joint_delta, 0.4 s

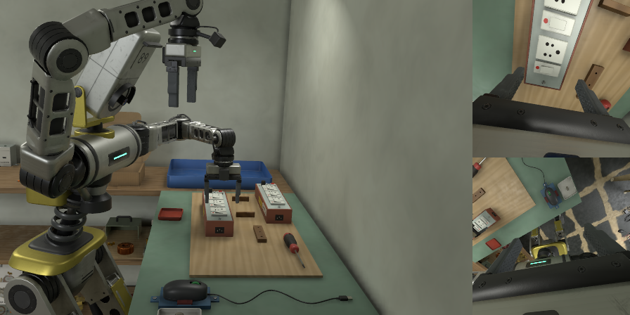R joints 162 20 -119 78 -27 109 -129, 323 -110 1292, 0 0 -100, 0 -100 0, 110. L joints 88 85 -86 129 -89 92 -26, 316 329 922, 1 0 -100, 94 33 0, 91. Torso joints 366. Base. Camera 660 -1086 1390, -20 95 -22, 97 22 5

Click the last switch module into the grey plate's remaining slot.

R500500500499500500500500 L608447496414564585473519
